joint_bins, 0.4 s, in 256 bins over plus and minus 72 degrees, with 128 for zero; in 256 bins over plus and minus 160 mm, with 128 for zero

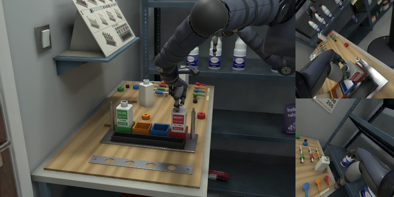R joints 11 13 -20 127 -19 -81 34, 539 -200 267, 41 -11 -91, 88 -23 42, 96, tips 15 -12 123, 21 106 124, 4 106 125, -13 107 122, -28 104 102. L joints 18 91 -55 117 116 -38 -75, 324 336 150, -1 1 -100, -24 97 1, 14, tips 15 -26 124, 15 -64 126, 7 -45 63, -10 -43 56, -22 -42 51. Torso joints 844. Base. Camera -342 1260 610, 63 -70 -35, -75 -67 -1

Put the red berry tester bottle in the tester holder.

128 128 128 128 128 128 128 255 128 128 128 128 128 128 128 128 128 128 128 128 128 128 128 130 132 130 132 128 129 137 65 127 136 128 128 118 128 128 128 130 128 129 130 128 128 128 128 128 128 128
